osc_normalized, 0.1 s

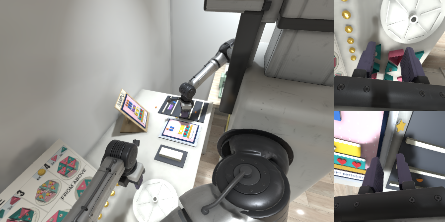R 336 -344 57, 5 7 -100, 47 -88 -4, 25. L 354 193 184, 0 0 -100, -100 -6 0, 44. Base. Camera 111 383 763, 32 -67 -67, -92 -40 -4

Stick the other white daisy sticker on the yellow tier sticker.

[0.016, -0.154, 0.001, -0.044, 0.093, -0.021, 0.47, 0.000, 0.000, 0.000, 0.000, 0.000, 0.000, 0.06, 0.000, 0.000, 0.000]
